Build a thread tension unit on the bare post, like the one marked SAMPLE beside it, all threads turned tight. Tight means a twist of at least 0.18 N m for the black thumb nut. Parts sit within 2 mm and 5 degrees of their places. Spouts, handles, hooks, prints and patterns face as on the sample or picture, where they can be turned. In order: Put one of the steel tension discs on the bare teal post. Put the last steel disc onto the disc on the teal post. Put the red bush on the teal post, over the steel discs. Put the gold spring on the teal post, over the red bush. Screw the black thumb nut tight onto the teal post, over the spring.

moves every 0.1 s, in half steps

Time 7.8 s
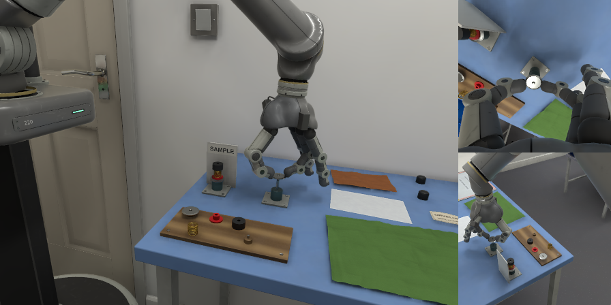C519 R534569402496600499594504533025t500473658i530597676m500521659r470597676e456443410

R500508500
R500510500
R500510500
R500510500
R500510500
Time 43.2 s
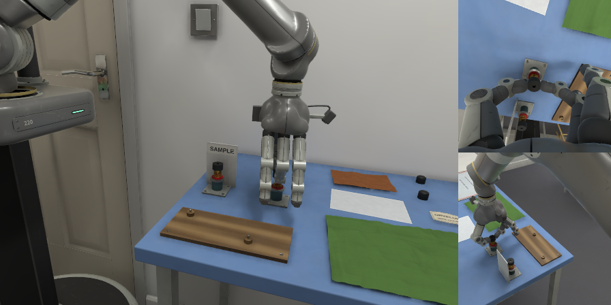C519 R533569402500600500480500402020t500476657i530595676m500519660r470595676e456444429

R502502499500604500500
R502502499500604500500
R500502500500600500500e505524548
R502502499500582500500
R502502499500558500500
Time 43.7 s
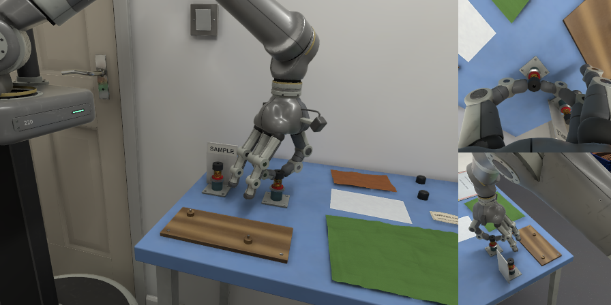C519 R533569402500600500412500453020t500476657i530595676m500520660r470595676e457450441

R502502499500530500500
hold
hold
R500500500500500500500
hold
hold
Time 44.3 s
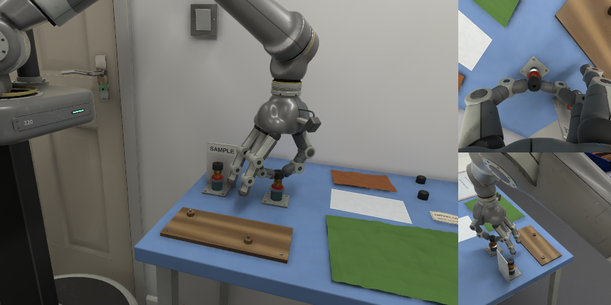C519 R533569403501600500408501462020t500476657i530595676m500520660r470595676e457451443

hold
R501502498500492500500t500504499i500499500m500493497
R501502498500484500500t500502500m500497499
R501502498500466500500t500499500i500501500m500501500
R501502498500446500500t500498500i500501500m500501500
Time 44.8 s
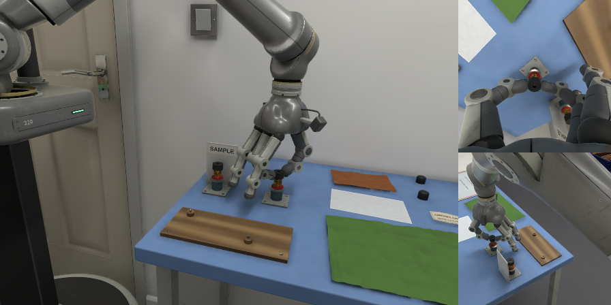C519 R533569402501600500417500444022t500476658i530595676m500521660r470595676e457450441

R501502498501422502500t500496500m500502500
R501502498501402502500m500503500
R499500498500394500500
R500500500500392500500t500499500i500505497r500505497
R500500500500394500500i500516491m500501500r500516491
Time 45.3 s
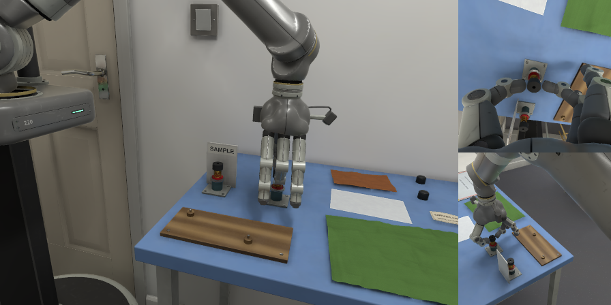C519 R533570402500600500497500400028t500472658i530598675m500524660r470597675e456445430

R502500499500394500500i500520488m500501500r500517491
R500500500500392500500i500519488r500516490
R500500500500394500500i500514490r500514490
R500500500501394502500i500509493r500512491
R500500500501394502500
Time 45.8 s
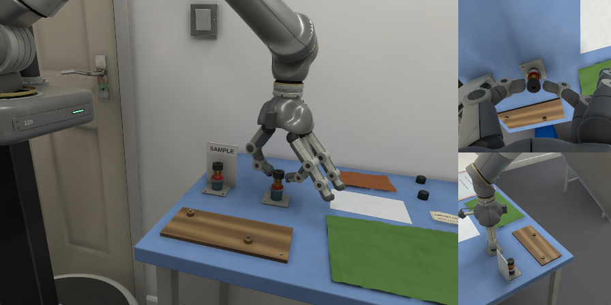C519 R533570402500600499584500446030t500472658i530622659m500525660r470622659e455442419

R500500500502394499500i500503497r500504496
R500502500502394499500
R498502501500394500500r500501499
R500500500500394500500
R500500500500394500500
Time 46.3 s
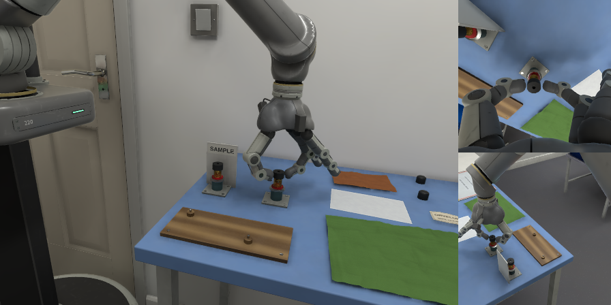C519 R533570402500600500589500545030t500472658i530624657m500525660r470625657e454441408

R500500500500394500500
R498502501500394500500
R498500501500394500500e499504473
R498500501500394500500
R500502500500398500500t500504500m500496500
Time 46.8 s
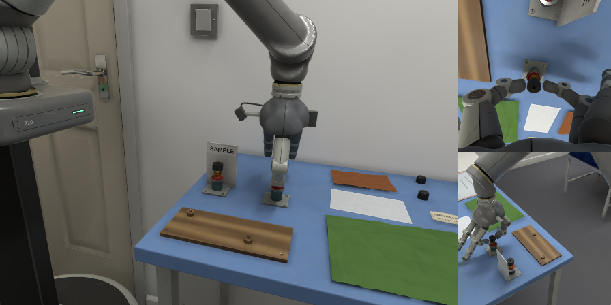C519 R533570403501600500508500600030t500472658i530624657m500525660r470625657e453442399

R499502498498416501500t500505500m500495500
R500500500500442500500m500495500
R501498502500478500500t500504500m500500499
R500500500500512500500t500499500m500498499
R500500500500540500500t500501498i500496504m500494497r500496504
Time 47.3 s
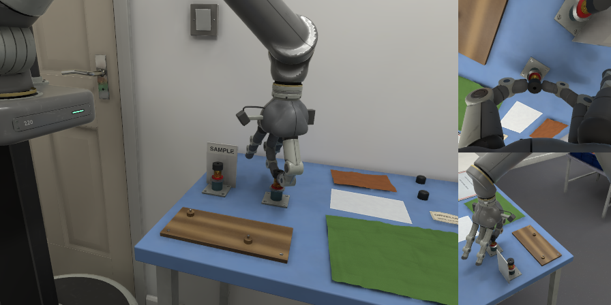C519 R533570402500600500482500598023t500476658i530624657m500522660r470625657e453443395

R500500500500562500500t500503498i500493506m500490496r500493506
R500500500500584500500t500504498i500493506r500493506
R502498499500600500500t500506498i500492506m500491496r500492506
R501498498500604500500i500492506m500491496r500492506
R499498498500604500500i500492506r500492506
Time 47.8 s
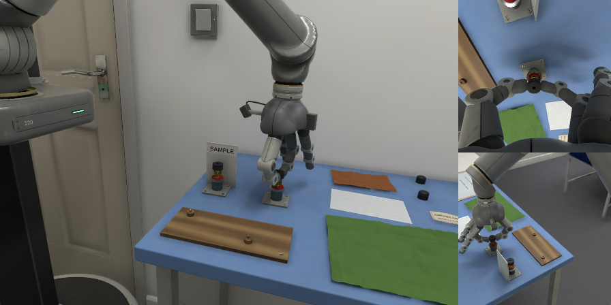C519 R533570402500600500563500577020t500476657i530613666m500520660r470613666e454442403

R499498498500606500500i500492505r500492505
R500500500500606500500i500492505r500492505
R500498500500604500500i500492505r500493504
R499498498500604500500i500492505r500493504
R499500498500604500500
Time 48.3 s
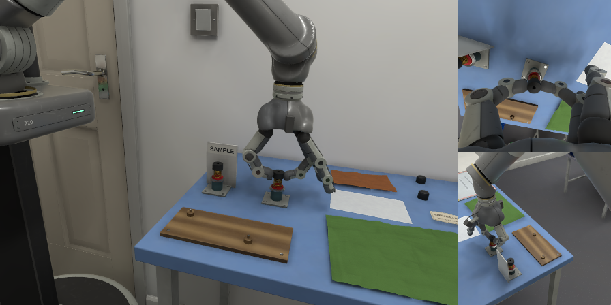C519 R533570402500600500599500487020t500476658i530601674m500520660r470602673e455442412

R499498498500606500500i500496502r500495503
R499498498500606500500
R499500498499604498500e504506545
R500498500499604498500i500498501r500499500
R500498500500604500500
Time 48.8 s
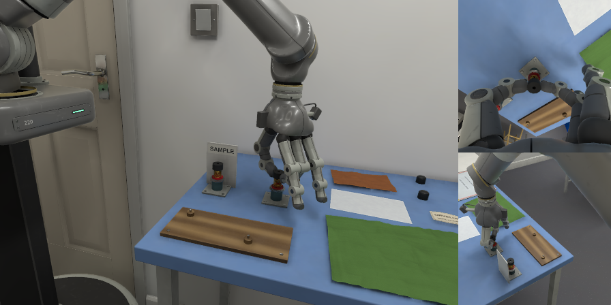C519 R533570402500600500541500409020t500476658i530598675m500520660r470598675e456443423

R499500498500604500500
R499498498500606500500t500506497m500491496r500498501
R499498498500606500500
R500498500500604500500
R500498500500604500500
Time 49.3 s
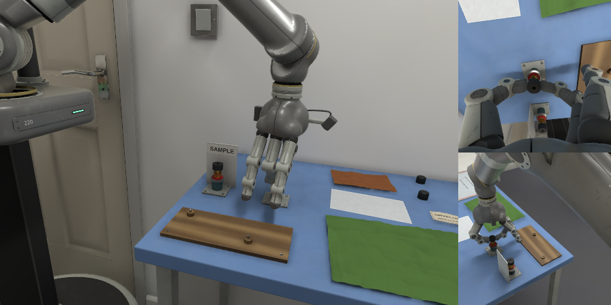C519 R533570402500600500444500417020t500476658i530597676m500520660r470596676e457447434

R500498500500600500500
R500498500500582500500
R500498500500558500500
R499498498500530500500
hold
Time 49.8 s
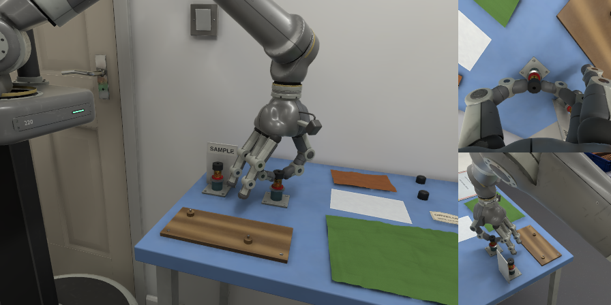C519 R533570402500600500408500461020t500476658i530597676m500520660r470596676e457451442

R499498498500500500500
hold
Rt500504498m500493497r500499500
R499498498500494500500t500501499m500498499r500499500
R499498498500486500500t500499500m500501500r500501500
R499498498500468500500t500498500m500502500r500501500
